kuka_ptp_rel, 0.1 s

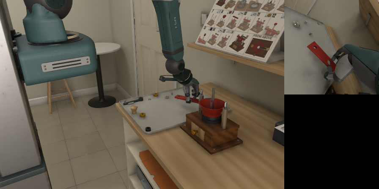R joints -8 71 98 -30 -17, 617 82 57, 11 -16 -98, 93 36 5, 13, tips 18 27 107, 18 65 108, 6 44 65. Torso joints 820. Base. Camera -37 -667 525, 42 81 -40, 88 -48 -4

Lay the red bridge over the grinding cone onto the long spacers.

PTP_REL {A1 1.51, A2 -2.93, A3 2.55, A4 0.22, A5 0.46}
GRIP(0.0)
SET_middle({middle_x 0.0, middle_y 1.0, middle_z -0.7})
